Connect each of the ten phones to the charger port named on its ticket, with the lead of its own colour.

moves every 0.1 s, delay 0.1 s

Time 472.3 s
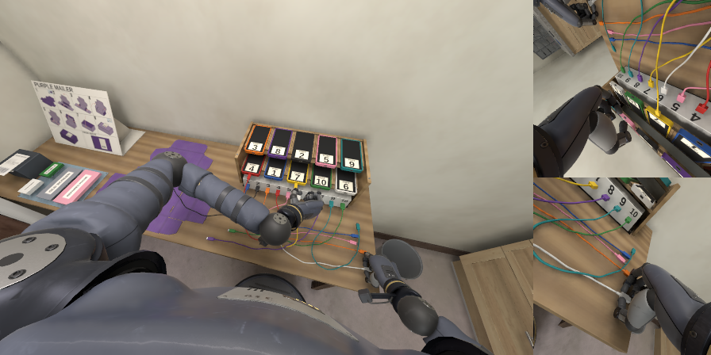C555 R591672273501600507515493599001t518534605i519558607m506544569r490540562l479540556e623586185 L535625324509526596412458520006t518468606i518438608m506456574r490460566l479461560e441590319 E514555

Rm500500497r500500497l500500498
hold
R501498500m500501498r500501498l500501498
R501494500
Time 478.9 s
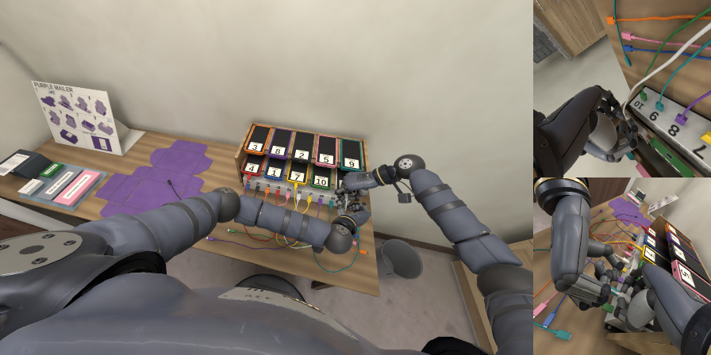C555 R577646328493599492403495523001t518535606i519557608m507544563r490543556l478542551e620596254 L576641324509526596412458520006t518468606i518438608m506456574r490460566l479461560e475606302 E514555

L501502505e499503497
Le499501499
R502499503
hold
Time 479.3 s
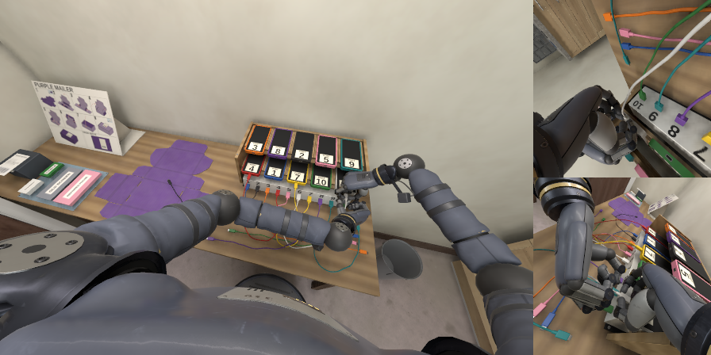C555 R577646329493599492403495523001t518535606i519557608m507544563r490543556l478542551e620596254 L576642325509526596412458520006t518468606i518438608m506456574r490460566l479461560e475608301 E514555

hold
hold
L500501501
L500501502
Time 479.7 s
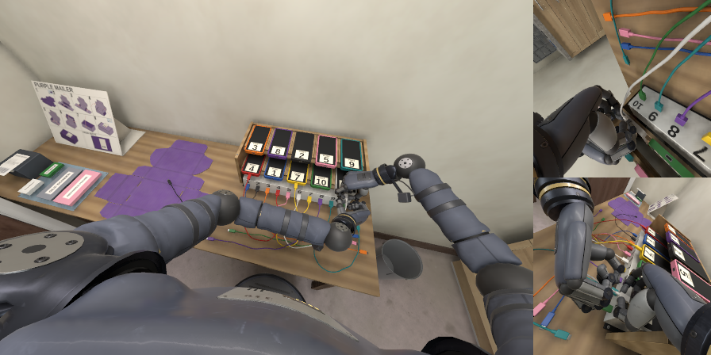C555 R577646329493599492403495523001t518535606i519557608m507544563r490543556l478542551e620596254 L576642325509526596412458520006t518468606i518438608m506456574r490460566l479461560e475608301 E514555

hold
L500500501
hold
hold
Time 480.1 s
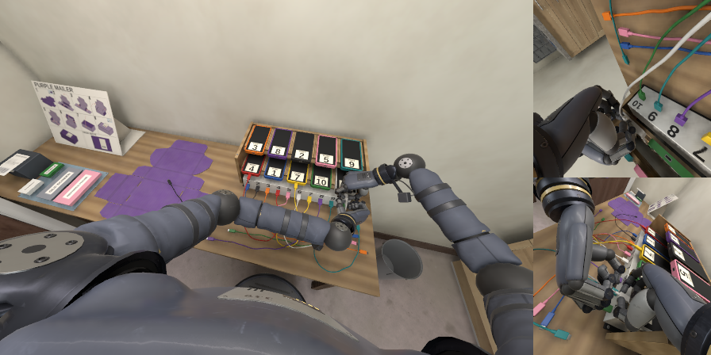C555 R577645329493599492403495523001t518535606i519557608m507544563r490543556l478542551e620596254 L576642325509526596412458520006t518468606i518438608m506456574r490460566l479461560e475608301 E514555

hold
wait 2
L501502503
R501500502 L501503506
L502503508
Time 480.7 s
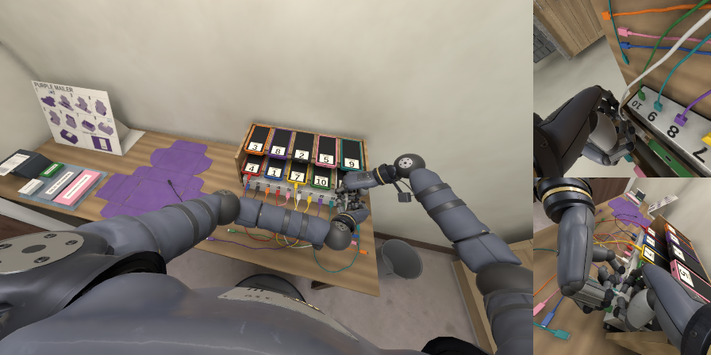C555 R577645329493599492403495523001t518535606i519557608m507544563r490543556l478542551e620596254 L576643326509526596412458520006t518468606i518438608m506456574r490460566l479461560e475608301 E514555

R501501503 L502503507
L501502505
R502500503 L501501503
hold
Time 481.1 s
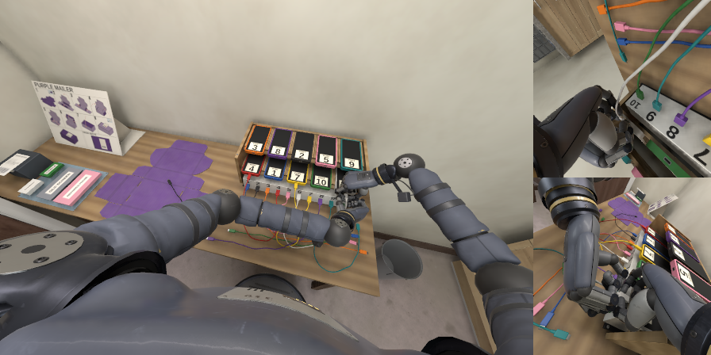C555 R577646329493599492403495523001t518535606i519557609m507544563r490543556l478542551e620596255 L577643328509526596412458520006t518468606i518438608m506456574r490460566l479461560e475607301 E514555

R501500503 L500500501
hold
hold
hold
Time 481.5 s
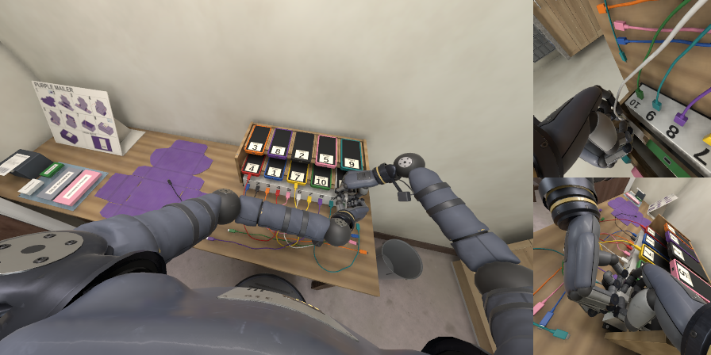C555 R577645330493599492403495523001t518535606i519557609m507544563r490543556l478542551e620596255 L577643329509526596412458520006t518468606i518438608m506456574r490460566l479461560e475607302 E514555

hold
hold
hold
hold
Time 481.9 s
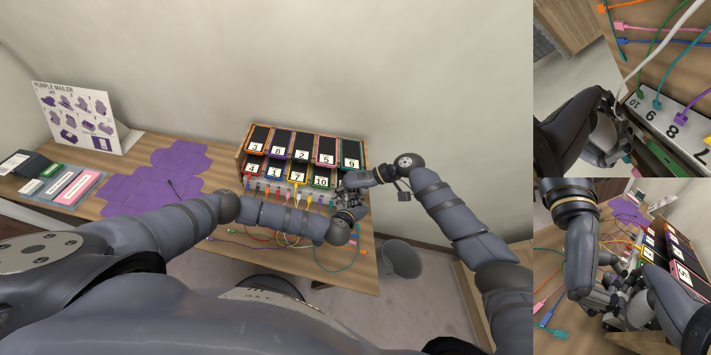C555 R577645330493599492403495523001t518535606i519557609m507544563r490543556l478542551e620596255 L577643329509526596412458520006t518468606i518438608m506456574r490460566l479461560e475607301 E514555

hold
Lt500499500i500501500
Rt500521486i504479485m500501499 Lt500495500i501505500
hold
R501501501 Li500500499
Lt500501500i500499499
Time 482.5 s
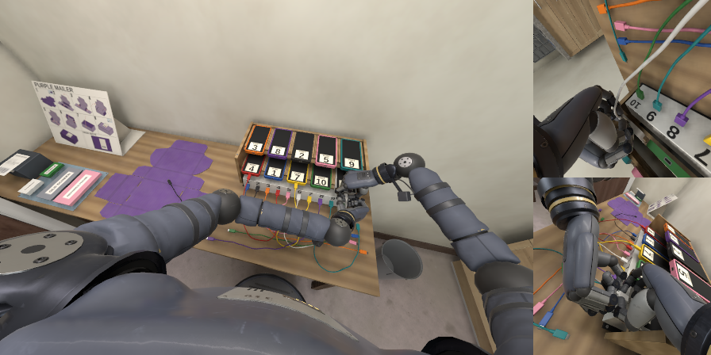C555 R577645330493599492403495523001t518535606i519557609m506545563r490543556l478542551e620596255 L577643329509526596412458520001t518464606i518440609m506456574r490460566l479461560e475607301 E514555

Lt500495496i501509495m500500498r500500498l500500499
Lt502488492i503517491m500500497r500500497l500500497
Lt502483489i504522487m500500497r500500497l501500497
Lt502485491i504519488m500500497r500500497l501499497
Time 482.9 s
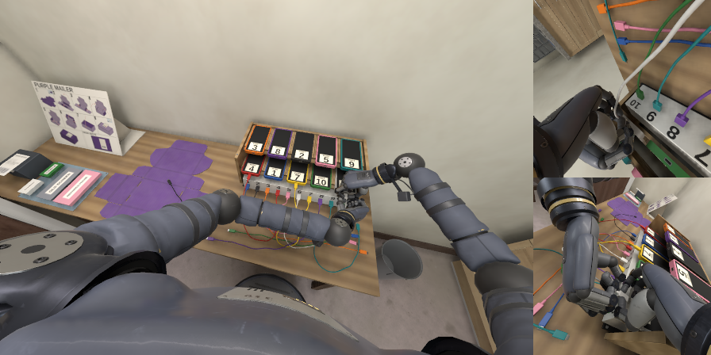C555 R577645330493599492403495523001t518535606i519558609m506545562r490543556l478542551e620596255 L577643329509526596412458520000t518459603i519442607m506456572r490460564l479461558e475607301 E514555

Li504519488m500500497r500500497l501499498
Lm500500497r500500497l500500498
L497500502500500500500t501487492i504520487m500500497r500500497l500500498
Lt502486491i505521486m500500497r500499497l500500498
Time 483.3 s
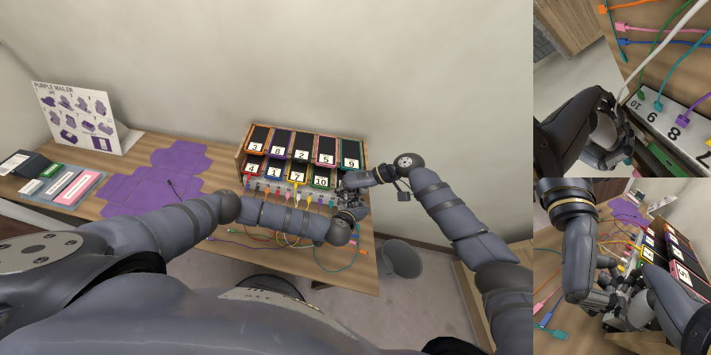C555 R577645330493599492403495523001t517535606i519558609m506545562r490543556l478542551e620596255 L577644328510526596412458520000t519457603i519443608m506456569r490460561l479460555e475607301 E514555

Lm500500497l500499498
R502502501 Li505521485m500500497r500499498l500499498
Lt502486491
Li505522485m500499498r500499499l500499499
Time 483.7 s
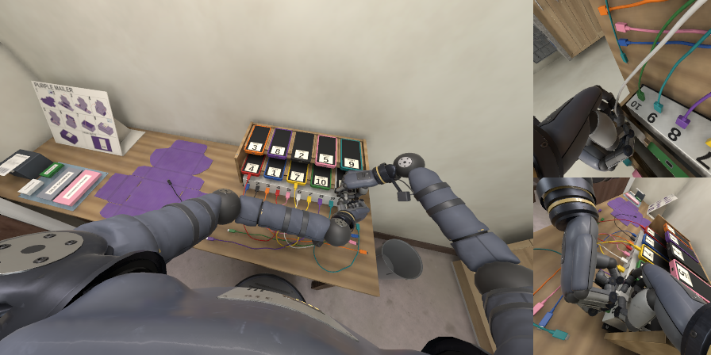C555 R577645330493599492403495523001t517535606i519558609m506545562r490543556l478542551e620596255 L577644328510527596412458521000t519456603i518444608m506456565r490459558l478459552e475607301 E514555

L497500504l500499499
L498500506t502486490r499499499
L498500508t502485490i505522484r499499499
L498499510
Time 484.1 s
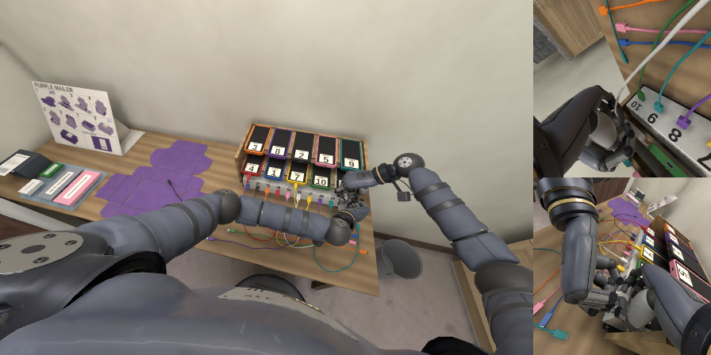C555 R577645330493599492403495523001t517536606i519558609m506545562r490543556l478542551e620596255 L578644328511527596412458522000t519456603i519444609m506455563r490458556l478458551e475607302 E514555

Rt502520487i504478483 L497500512
L496500513r500499500
L496500513
L496500514i505523483
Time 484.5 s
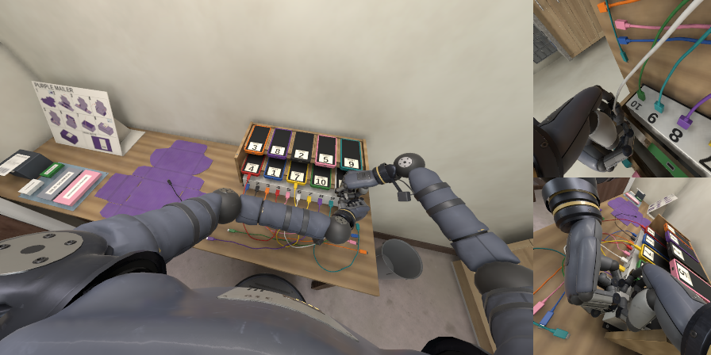C555 R577646330493599492403495523001t514536606i519558609m506545562r490543556l478542551e620596255 L578644330511527596412458522000t519454601i518444610m506455563r490457556l478458551e475607302 E514555

L495500514t501489494
Rt506519488 Lt501490496i505523482
Rt507520488i504481486 Lt501494502i504518485
hold
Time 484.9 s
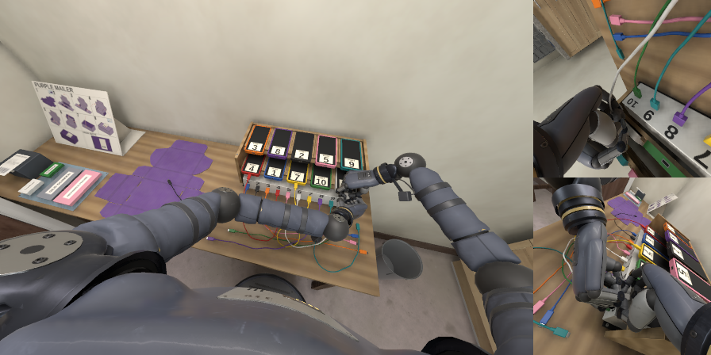C555 R578645330493599492403495523000t513536606i519555608m506545562r490543556l478542551e620596255 L577644332510527596412458521000t519446594i520450607m506455563r490457556l478458551e475606302 E514555

Li504518485
Lt501496502
hold
Lt501495502
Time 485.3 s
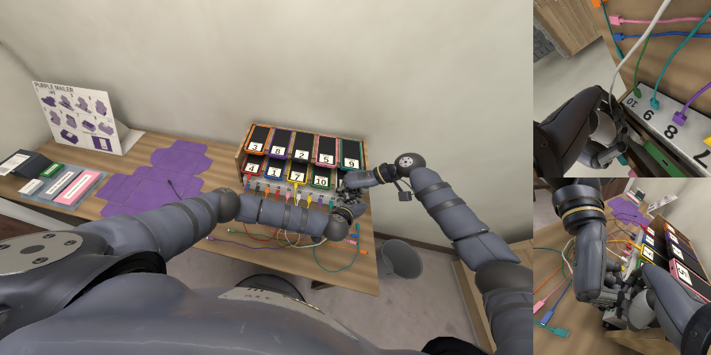C555 R578645330493599492403495523000t513536606i519555608m506545562r490543556l478542551e620596255 L577645332510527596412458521000t520445594i520451608m506455562r490457556l478458551e475606302 E514555

hold
L501497506
Rt508520488i504482487 L500498502
L500499499i504518484
L500499496
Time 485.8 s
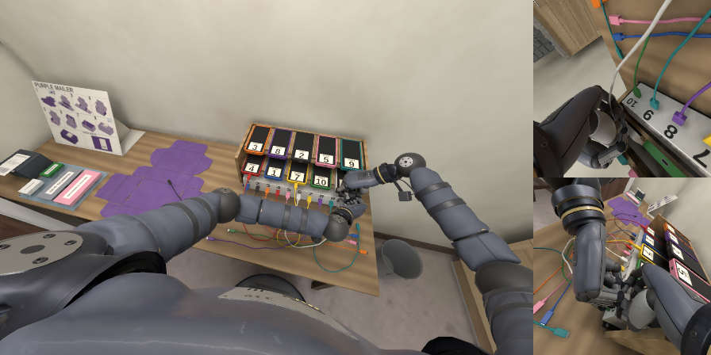C555 R578645330493599492403495523000t514536605i519555607m506545562r490543556l478542551e620596255 L577644331510526596412458520000t520444595i520451608m506455562r490457556l478458551e475607302 E514555

L500499492t501498504i504516487r500500499
L499499490t500501506i503513490m500499499r500499499l500500499
L499498489
L499498491t501499504i504515487m500499500
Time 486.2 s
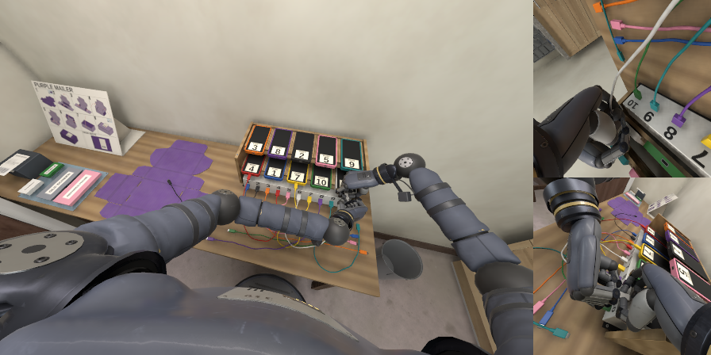C555 R578646329493599492403495523000t514536605i519555607m506545562r490543556l478542551e620596254 L577645329509526596412458520000t520445595i519451608m506455562r490457556l478458551e475607301 E514555

L499499494t501497502i504517485m500500501l501500501
L500499496t501495501i505519483r500501500
hold
hold
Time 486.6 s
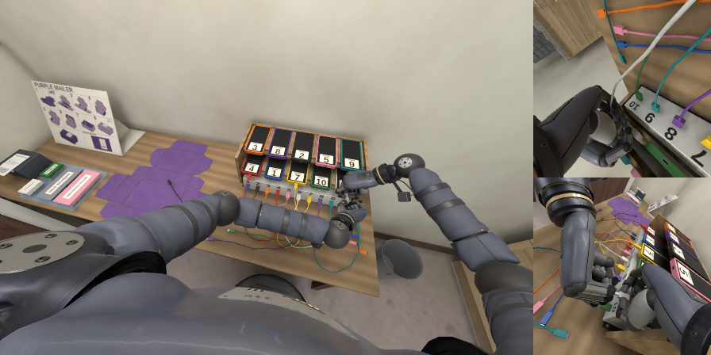C555 R578646329493599492403495523000t515536605i519555607m506545562r490543556l478542551e620596254 L576644327509526596412458520000t520445595i520451608m506454563r490457556l478458551e474608300 E514555

hold
Rt507520488 L500499498t501495501
L499499497t500499503i503513488m500501501r500500502l500501501
L499498496t499511509i501500495m500503504r500503503l501501504
L499497496t498521511i498489499m500501509r500502505l500501505
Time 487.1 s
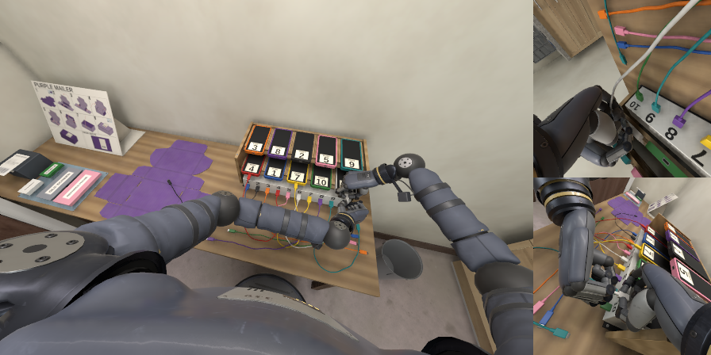C555 R578646329493599492403495523000t515536605i519555607m506545562r490543556l478542551e620596254 L576644327509526596412458520000t519445595i520451608m506455563r490457556l478458551e474608300 E514555

L500497497t498523512i498487500m500500506r500502508l501502507
L500498498t498526512m500499508
Lm500501505r500500504
Lt500503501m500500503l500500501
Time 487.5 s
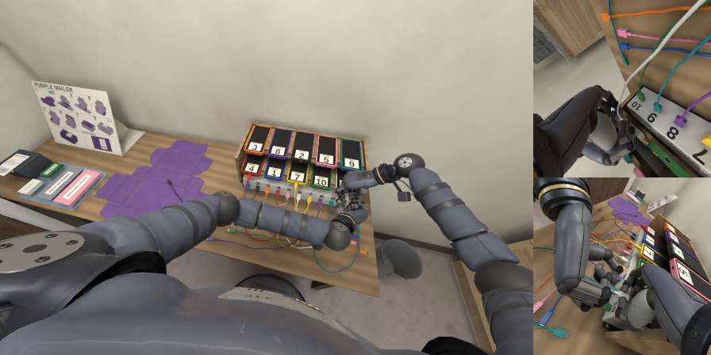C555 R578646330493599492403495523000t516536605i519555607m506545562r490543556l478542551e620596255 L576643325510526596412458520004t518467606i518439608m506456572r490460564l479461559e474608300 E514555

L499500500t500497500
Lt500496499
hold
hold
hold
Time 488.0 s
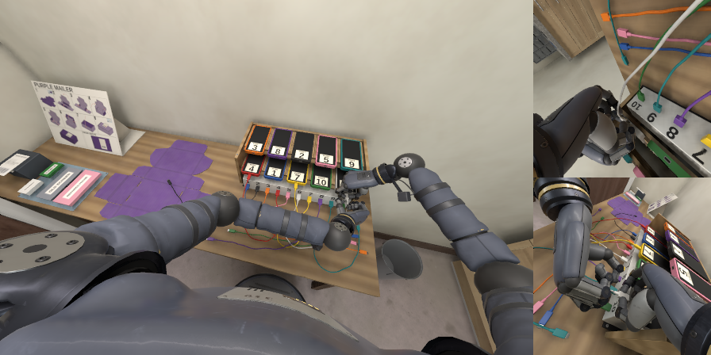C555 R578646330493599492403495523000t516536605i519555607m506545562r490543556l478542551e620596255 L576643325510526596412458520007t518469607i518438608m506457574r490460566l479461560e474608300 E514555

hold
L500499499
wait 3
R499500500 L500500503
R499501501 L501500506
L501501507
R499500501 L501501506
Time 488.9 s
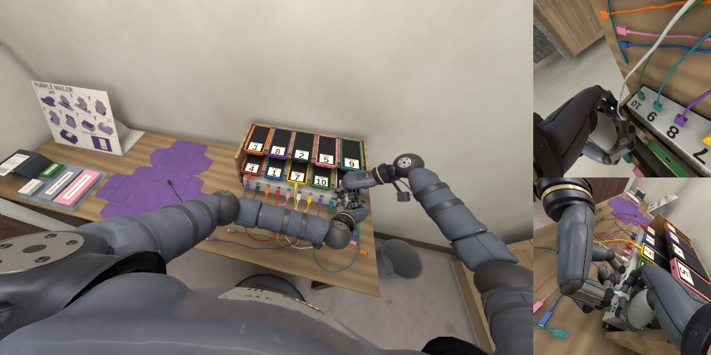C555 R577646330493599492403495523000t516536605i519555607m506545562r490543556l478542551e620596255 L576643327510526596412458520006t518468607i518438608m506457574r490460566l479461560e474608300 E514555

L501501505
L501500504
hold
hold
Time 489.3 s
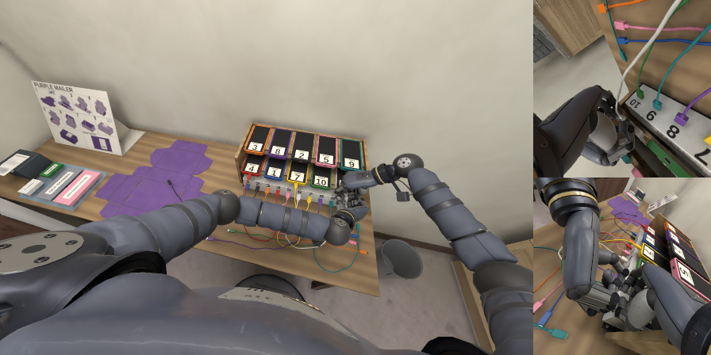C555 R577646330493599492403495523000t516536605i519555607m506545562r490543556l478542551e619596255 L577643329510526596412458520006t518468607i518438608m506456574r490460566l479461560e475607301 E514555

hold
Rt506520488i504482488
hold
L499501501
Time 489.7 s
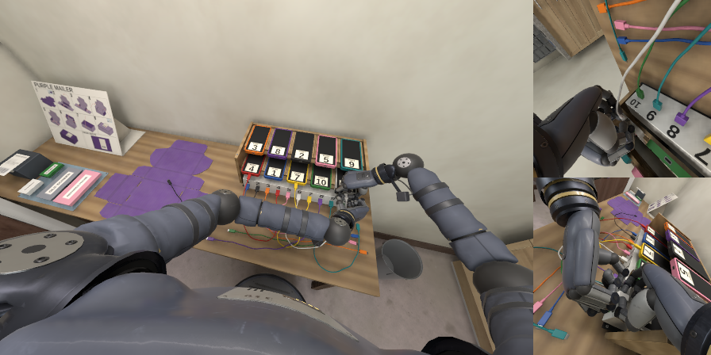C555 R577646330493599492403495523000t517536605i519556608m506545562r490543556l478542551e620596255 L577643329510526596412458520006t518468607i518438607m506456574r490460566l479461560e475607301 E514555

hold
hold
hold
hold
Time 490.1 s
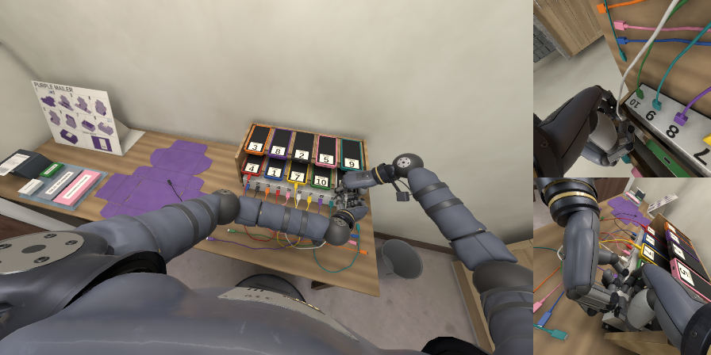C555 R577646330493599492403495523000t518536605i519556608m506545562r490543556l478542551e619596255 L577643329510526596412458520006t518468607i518438607m506456574r490460566l479461560e475607301 E514555

hold
hold
Lt500497500i500504501
hold
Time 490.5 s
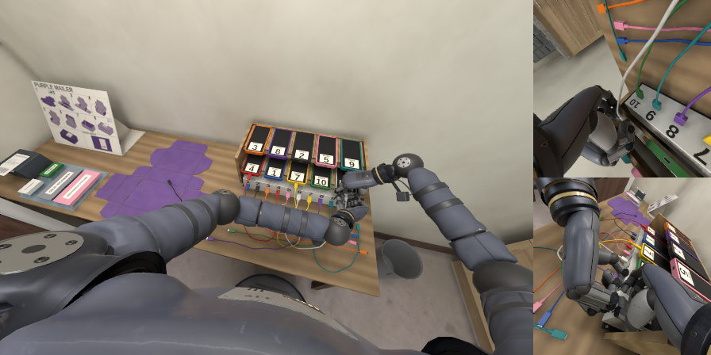C555 R577646330493599492403495523000t518536605i519556608m506545562r490543556l478542551e620596255 L577643329510526596412458520006t518468607i518438607m506456574r490460566l479461560e475607301 E514555

L500500502t500497500i501504501
Lt500497500i501505501
hold
Lt500502499i500505500
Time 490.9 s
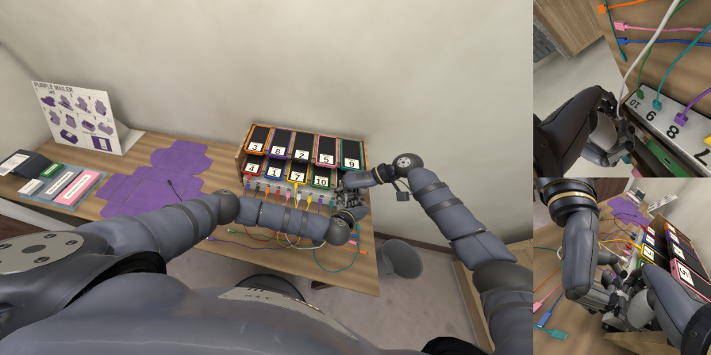C555 R577646330493599492403495523000t518536605i519556608m506545562r490543556l478542551e620596255 L577643329510527596412458521000t518465607i519445608m506456575r490460566l479461560e475607301 E514555

Li500505500
hold
Lt500501500i501504499
Li500501500
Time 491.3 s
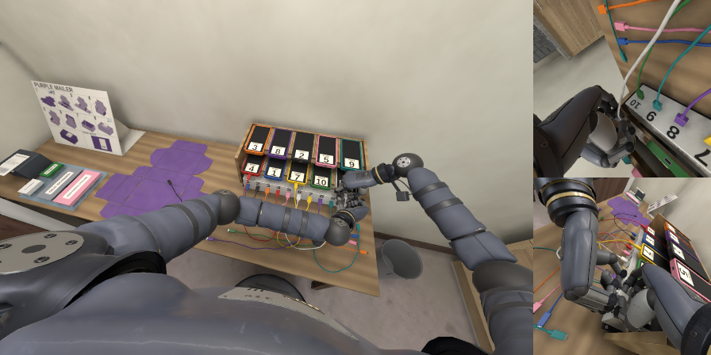C555 R577646330493599492403495523000t519536605i519556608m506545562r490543556l478542551e619596255 L577643328510527596412458521000t518467606i519449608m507456575r490460566l479461560e475607301 E514555

Lt501491496i502507495m500500498r500500499l500500499
Lt502484491i503514490m500500497r500500497l501500497
Rt503519489i504481486 Lt502480488i504518486m500500497
Lt502482490i504517488m500500497r500500497l501499497
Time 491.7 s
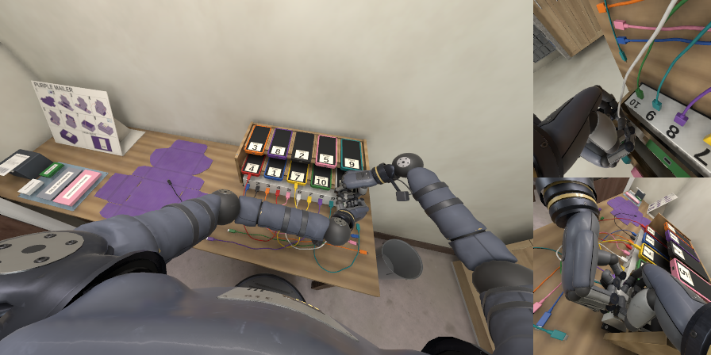C555 R577646330493599492403495523000t519536605i518556608m506545562r490543556l478542551e619596255 L577643329510526596412458520000t519462604i520451605m507456572r490460564l479461558e475607301 E514555

Lm500500497r500500497l501500497
L500500501t501484491i503515490m500500497l500500498
L500500503t502483490i504516489m500500497r500500497l500500498
L500500504t502482489i504517488m500500497l500500498
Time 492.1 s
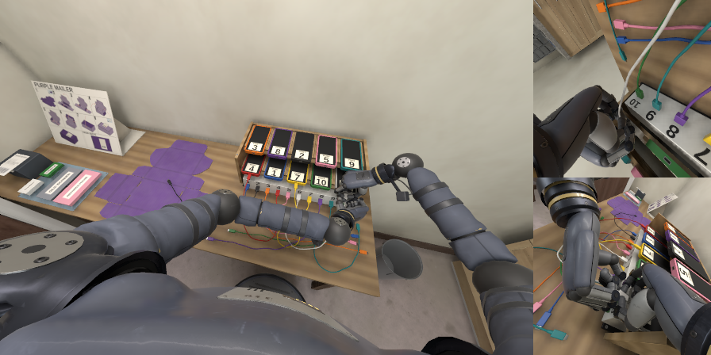C555 R577646330493599492403495523000t519536605i519556608m506545562r490543556l478542551e619596255 L577643329510526596412458520000t519461604i520452605m507456569r490460561l479461555e475607301 E514555

L500500505m500500497r500499497l500499498
Lm500500497l500499498
L500500505
Lm500499498r499499499l500499499
hold
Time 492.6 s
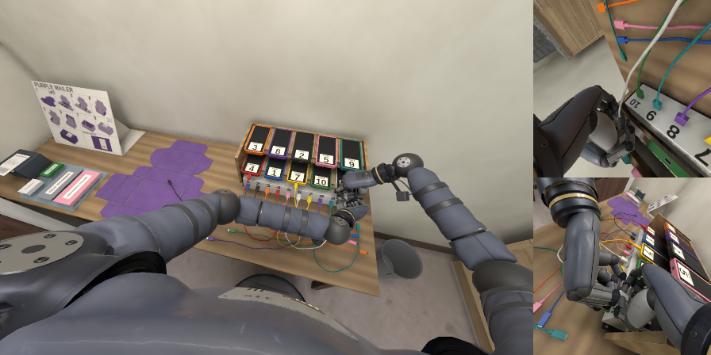C555 R577646330493599492403495523000t518536605i519556608m506545562r490543556l478542551e620596255 L577643329510527596412458521000t519461604i520452605m507456564r491459557l479459552e475607301 E514555

Lr499499499l500499499
Ri504481485 L500501507r500498499
L501501509
L501501510
R501500500 L501501512
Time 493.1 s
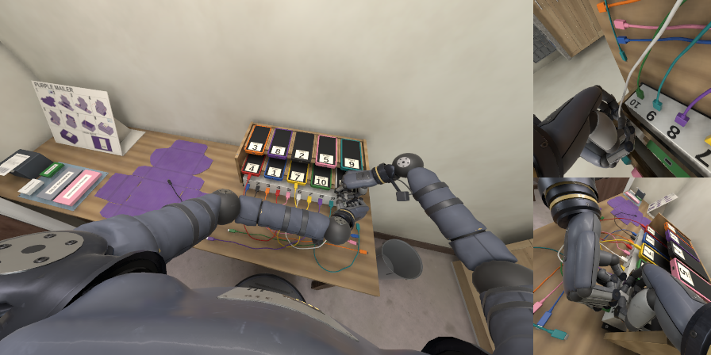C555 R577646330493599492403495523000t518536605i519556608m506545562r490543556l478542551e620596256 L577643330510527596412458521000t519461604i520452605m507455563r490457556l478458551e475607302 E514555

L501501513
L500501514
hold
hold
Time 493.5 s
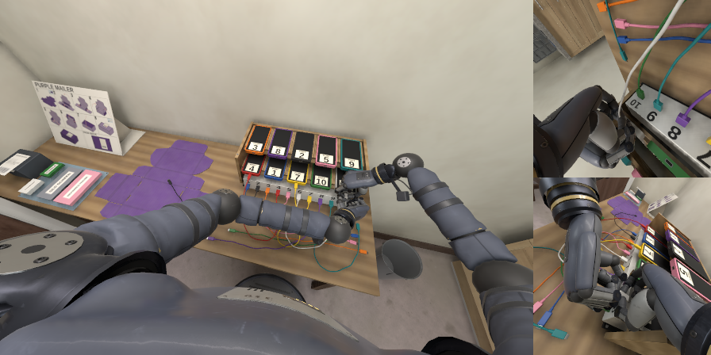C555 R578646331493599492403495524000t517536605i519556608m506545562r490543556l478542551e620596256 L578643330510527596412458521000t519461603i520452604m507455563r490457556l478458551e475607302 E514555

L500501515
R501501501 L501501516
L501501518
L500502519
R501501502 L500502519501499501500
L499502520t501482491
